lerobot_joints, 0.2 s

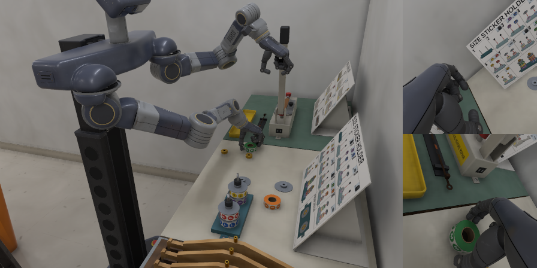R joints -38 67 -81 46 39 -54 51, 401 330 22, -1 0 -100, 72 69 -1, 67, tips 15 5 125, 24 87 125, 6 86 125, -10 40 66, -22 39 60. L joints 53 92 -49 97 74 -100 30, 505 250 369, 0 0 -100, -99 11 0, 23, tips 17 -21 107, 17 -74 108, 6 -43 74, -10 -40 66, -21 -39 59. Torso joints 589. Base. Camera 637 -874 697, -32 83 -45, 94 34 -5
{"right_j1.pos": -37.5, "right_j2.pos": 67.4, "right_j3.pos": -80.6, "right_j4.pos": 45.7, "right_j5.pos": 39.3, "right_j6.pos": -54.2, "right_j7.pos": 50.9, "right_grip.pos": 69, "right_thumb_x.pos": 14.7, "right_thumb_y.pos": 5.0, "right_thumb_z.pos": 124.5, "right_index_x.pos": 23.7, "right_index_y.pos": 86.9, "right_index_z.pos": 125.5, "right_middle_x.pos": 6.4, "right_middle_y.pos": 86.3, "right_middle_z.pos": 125.2, "right_ring_x.pos": -9.8, "right_ring_y.pos": 40.2, "right_ring_z.pos": 66.2, "right_little_x.pos": -21.5, "right_little_y.pos": 38.9, "right_little_z.pos": 59.6, "left_j1.pos": 53.0, "left_j2.pos": 91.8, "left_j3.pos": -49.1, "left_j4.pos": 96.9, "left_j5.pos": 74.3, "left_j6.pos": -99.7, "left_j7.pos": 30.5, "left_grip.pos": 24, "left_thumb_x.pos": 16.8, "left_thumb_y.pos": -20.5, "left_thumb_z.pos": 106.5, "left_index_x.pos": 16.6, "left_index_y.pos": -73.6, "left_index_z.pos": 107.8, "left_middle_x.pos": 6.3, "left_middle_y.pos": -43.5, "left_middle_z.pos": 74.1, "left_ring_x.pos": -9.6, "left_ring_y.pos": -40.3, "left_ring_z.pos": 65.8, "left_little_x.pos": -21.5, "left_little_y.pos": -39.1, "left_little_z.pos": 59.4, "t1.pos": 589.1, "forward.pos": 0.0, "left.pos": 0.0, "turn_left.pos": 0.0}

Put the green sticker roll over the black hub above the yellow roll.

{"right_j1.pos": -37.7, "right_j2.pos": 67.3, "right_j3.pos": -80.6, "right_j4.pos": 45.4, "right_j5.pos": 39.2, "right_j6.pos": -53.9, "right_j7.pos": 50.8, "right_grip.pos": 61, "right_thumb_x.pos": 14.7, "right_thumb_y.pos": 9.1, "right_thumb_z.pos": 124.5, "right_index_x.pos": 23.7, "right_index_y.pos": 82.8, "right_index_z.pos": 125.5, "right_middle_x.pos": 6.4, "right_middle_y.pos": 81.3, "right_middle_z.pos": 125.2, "right_ring_x.pos": -9.8, "right_ring_y.pos": 40.2, "right_ring_z.pos": 66.3, "right_little_x.pos": -20.6, "right_little_y.pos": 38.7, "right_little_z.pos": 59.7, "left_j1.pos": 53.0, "left_j2.pos": 91.8, "left_j3.pos": -49.1, "left_j4.pos": 96.9, "left_j5.pos": 74.3, "left_j6.pos": -99.7, "left_j7.pos": 30.4, "left_grip.pos": 24, "left_thumb_x.pos": 16.8, "left_thumb_y.pos": -20.5, "left_thumb_z.pos": 106.6, "left_index_x.pos": 16.5, "left_index_y.pos": -74.3, "left_index_z.pos": 107.5, "left_middle_x.pos": 6.3, "left_middle_y.pos": -43.5, "left_middle_z.pos": 73.8, "left_ring_x.pos": -9.7, "left_ring_y.pos": -40.5, "left_ring_z.pos": 65.1, "left_little_x.pos": -21.1, "left_little_y.pos": -39.1, "left_little_z.pos": 58.8, "t1.pos": 589.2, "forward.pos": -0.2, "left.pos": 0.2, "turn_left.pos": 0.0}
